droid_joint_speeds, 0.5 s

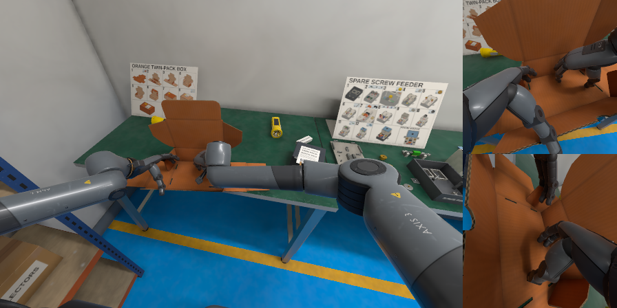R joints 77 18 -89 83 41 -47 44, 575 184 820, 20 -10 -98, 58 81 3, 70, tips 15 3 123, 27 89 124, 6 90 125, -16 90 121. L joints -12 90 -15 125 60 -24 65, 505 302 855, 7 -51 -86, -99 -14 1, 96, tips 19 38 106, 31 -126 110, 6 -124 114, -21 -134 102. Torso joints 594. Base. Head 9 43. Camera 127 11 1355, 73 12 -68, 16 -99 0

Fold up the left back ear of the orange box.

[0.00, 0.00, 0.00, 0.00, 0.00, 0.00, 0.00, 0.29, 0.000, 0.000, 0.000, 0.000, 0.000, 0.000, 0.000, 0.000, 0.000, 0.000, 0.000, 0.000, 0.03, -0.03, 0.00, -0.01, -0.04, -0.04, 0.04, 0.00, -0.001, -0.028, 0.018, 0.000, 0.020, 0.009, 0.000, 0.011, 0.003, 0.000, 0.007, 0.006, 0.000, 0.000, 0.000, 0.000, 0.00, 0.00]
